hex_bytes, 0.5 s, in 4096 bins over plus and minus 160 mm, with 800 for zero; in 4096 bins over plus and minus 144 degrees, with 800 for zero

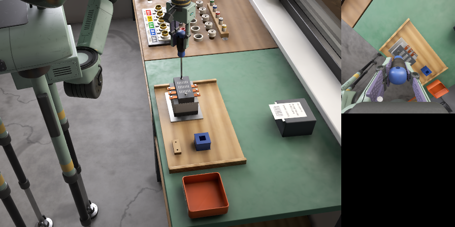R 25 739 1138, 0 100 1, 81 0 -59, 31. Base. Camera 1012, -1 69 72, 100 1 0

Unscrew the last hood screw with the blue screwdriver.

7F68237FE8057FF46BD1D800800800
